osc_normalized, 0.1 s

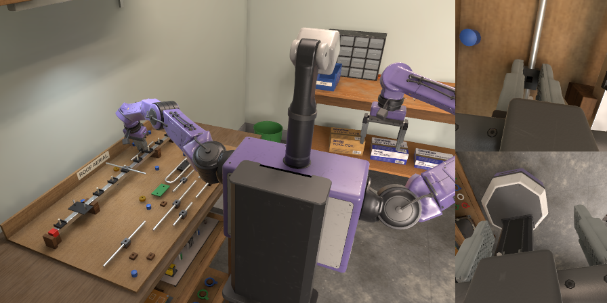R 380 -189 300, 0 0 -100, 0 -100 0, 94. L 424 781 34, 31 1 -95, 2 -100 0, 19. Base. Camera -698 -145 859, 78 35 -52, 40 -92 -1

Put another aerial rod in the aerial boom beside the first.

[0.000, 0.000, 0.000, 0.000, 0.000, 0.000, -1.00, -0.003, -0.001, 0.024, 0.000, 0.000, 0.000, 1.00, 0.000, 0.000, 0.000]
